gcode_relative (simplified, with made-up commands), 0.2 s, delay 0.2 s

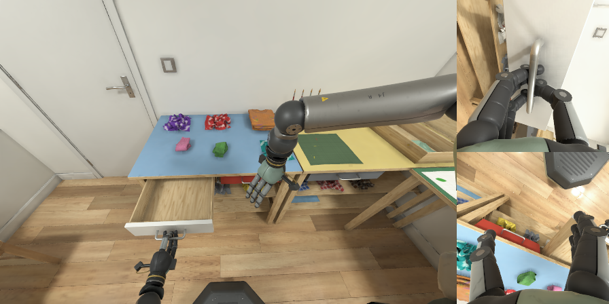R 451 -155 925, 0 0 -100, -59 81 0, 126, tips 0 -75 145, 23 74 147, 0 74 147, -23 74 147. L 376 242 700, 97 0 -24, 24 2 97, 0, tips 0 -2 141, 23 8 140, 0 -11 149, -23 8 141. Base. Camera 136 -2 1413, 73 -2 -69, -3 -100 0

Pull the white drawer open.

T2 G91 G1 X-4.6 Y1.0 Z0.1 A0.0 B0.0 C0.0 S0.5
